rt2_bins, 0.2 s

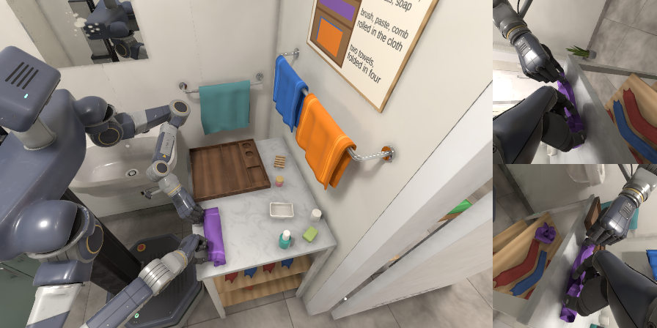R 351 -181 27, 58 -2 -81, 4 100 0, 19, tips 15 23 125, 15 71 126, 6 44 74, -10 40 66, -21 39 59. L 349 -27 27, 58 3 -81, -4 100 0, 19, tips 15 -23 125, 15 -71 125, 6 -44 74, -10 -40 66, -22 -40 59. Base. Camera 429 -530 850, 15 66 -74, 97 -23 -1

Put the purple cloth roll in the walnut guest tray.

0 123 123 139 129 133 125 202 128 128 128 128 128 128 128 128 128 128 128 128 128 128 128 123 131 139 129 133 132 203 128 128 128 128 128 128 128 128 128 128 128 128 128 128 128 128 128 128
